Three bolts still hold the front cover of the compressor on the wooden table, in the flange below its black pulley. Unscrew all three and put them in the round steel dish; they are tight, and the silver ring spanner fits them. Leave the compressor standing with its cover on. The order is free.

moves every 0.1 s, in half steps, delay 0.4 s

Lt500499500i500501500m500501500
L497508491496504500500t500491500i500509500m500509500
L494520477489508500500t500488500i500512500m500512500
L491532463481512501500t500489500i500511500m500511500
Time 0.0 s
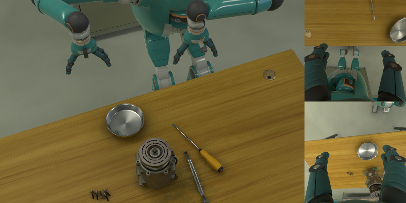C557 R425872529500600500597500526126t500425646i512574647m488574647e384839587 L522872534499600499403499474126t500575645i512426647m488426647e588830564

L488542449475516501500t500492500i500511500m500511500
L485548444470518500500t500493500i500511500m500511500
L485550442468518501500t500494500i500511500m500511500
L485550442470518500500t500494500i500511500m500511500
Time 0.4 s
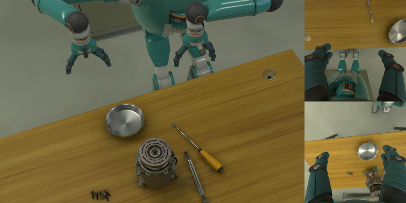C557 R425872529500600500597500526126t500425646i512574647m488574647e384839587 L521875531499600494402498478112t500565646i512436647m488436647e588831564

L485550442470518500500t500494500i500511500m500511500
L485550442468518501500t500493500i500511500m500511500
L485550444468518501500t500492500i500511500m500511500
L487550443470518500500t500491500i500512500m500512500
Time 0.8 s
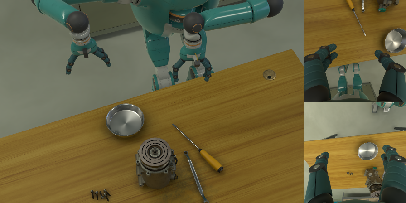C557 R425872529500600500597500526126t500425646i512574647m488574647e384839587 L518885518497596473400495492091t500557646i512448647m488448647e588836562

L487550441470520500500t500491500i500512500m500512500
L486552439470520500500t500491500i500512500m500512500
L486554439470518500500t500491500i500513500m500513500
L485550444475514501500t500489500i500506500m500506500
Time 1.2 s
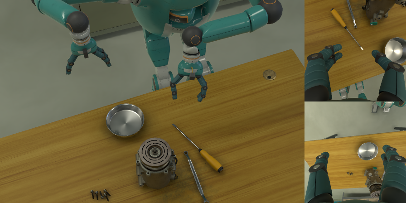C557 R425872529500600500597500526126t500425646i512574647m488574647e384839587 L514896505492588452400495507071t500549646i512461647m488461647e588843560

L488542451483510500500t500488500i500506500m500506500
L488538457489506500500t500487500
L490536461494502500500t500497499i500502499m500502499
L491534463t500491497i500509498m500509498
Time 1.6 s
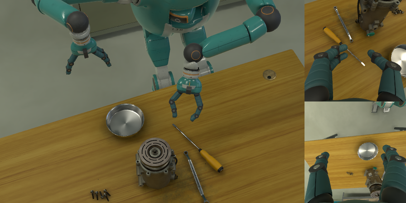C557 R425872529500600500597500526126t500425646i512574647m488574647e384839587 L511907491484576436403498522046t500538646i512475647m488475647e588852559

L491534465t500495500i500501500m500501500
L490532467t500490498i500506499m500506499
L491528469t500483494i500511496m500511496
L494520479t500498500i500500499m500500499
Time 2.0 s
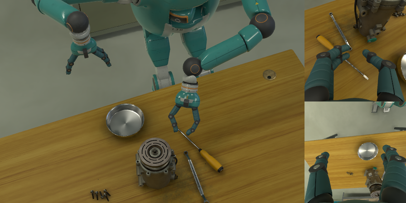C557 R425872529500600500597500526126t500425646i512574647m488574647e384839587 L509916482482571432403501526031t500527646i512479647m488479647e584860558

Lt500505502i500494501m500494501
L499502498
Li500495502m500495502
hold
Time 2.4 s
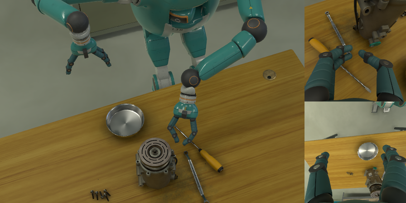C557 R425872529500600500597500526126t500425646i512574647m488574647e384839587 L507922475482571432403500526008t500513642i512488644m488488644e577865557

L500506496
L500518489499500503500
L500528487
L499530485
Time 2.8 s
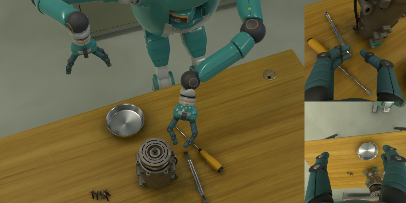C557 R425872529500600500597500526126t500425646i512574647m488574647e384839587 L507923474482571432403501526023t500521645i512480646m488480646e576866557

L498520490
L500508496
hold
L500500500500502500500
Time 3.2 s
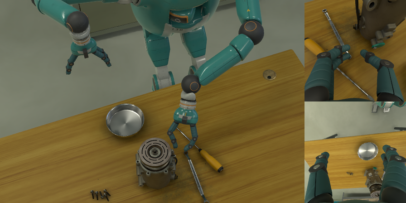C557 R425872529500600500597500526126t500425646i512574647m488574647e384839587 L507927472481571432403500526024t500521645i512480647m488480647e575869557

hold
hold
hold
L500502500
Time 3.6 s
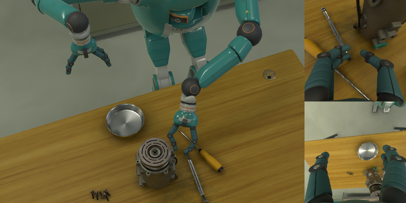C557 R425872529500600500597500526126t500425646i512574647m488574647e384839587 L507929471481571432403500526024t500521645i512480647m488480647e573870557

L500508500
L500512500
L500512500
L500512500
L500512500
L500510500
